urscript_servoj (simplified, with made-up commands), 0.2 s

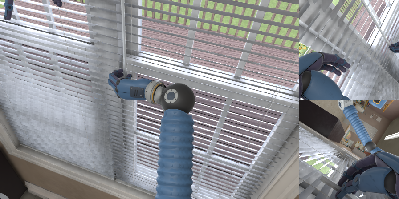R joints -65 132 105 85 164 -70 -129, 694 -140 1526, 47 84 -28, -87 49 0, 9, tips 15 29 144, 24 51 141, 5 54 143, -10 54 138. L joints 158 18 -98 64 114 -103 47, 536 40 1740, 0 0 -100, -100 0 0, 116, tips 15 27 139, 23 -111 142, 6 -111 142, -10 -112 137. Torso joints 354. Camera 306 -628 2053, 51 49 -71, 72 -69 4
right: servoj([-1.1364, 2.3048, 1.8260, 1.4879, 2.8547, -1.2136, -2.2444])
right: rq_move(236)
right: set_thumb([0.015, 0.029, 0.144])
right: set_index([0.024, 0.051, 0.141])
right: set_middle([0.005, 0.054, 0.143])
right: set_ring([-0.010, 0.054, 0.138])
left: servoj([2.7599, 0.3127, -1.7048, 1.1124, 1.9904, -1.8000, 0.8178])
left: rq_move(0)
left: set_thumb([0.015, 0.027, 0.139])
left: set_index([0.023, -0.111, 0.142])
left: set_middle([0.006, -0.111, 0.142])
left: set_ring([-0.010, -0.112, 0.137])
set_torso([0.354])

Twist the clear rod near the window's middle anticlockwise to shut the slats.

right: servoj([-1.1086, 2.2699, 1.8006, 1.5519, 2.8102, -1.1120, -2.1880])
right: rq_move(230)
right: set_thumb([0.015, 0.026, 0.144])
right: set_index([0.024, 0.055, 0.141])
right: set_middle([0.005, 0.057, 0.143])
right: set_ring([-0.010, 0.057, 0.138])
